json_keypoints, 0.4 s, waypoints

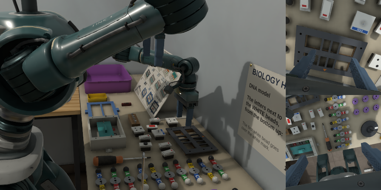R 349 -51 389, 0 0 -100, 0 -100 0, 110. L 535 102 106, 0 0 -100, -6 100 0, 70. Base. Camera 127 -793 562, 24 90 -35, 97 -25 4
{"right": {"points": [349.0, -50.6, 508.6, 349.1, 14.4, 388.7, 349.0, -115.6, 388.6]}, "left": {"points": [534.7, 102.1, 225.7, 532.3, 146.9, 105.6, 537.9, 57.1, 105.7]}, "base": [0.0, 0.0, 0.000]}

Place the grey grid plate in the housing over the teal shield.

{"right": {"points": [349.0, -50.5, 508.6, 349.1, 14.6, 388.7, 348.9, -115.4, 388.6]}, "left": {"points": [541.1, 95.2, 154.0, 539.6, 139.8, 33.9, 543.3, 50.0, 34.2]}, "base": [-0.1, 0.1, 0.000]}
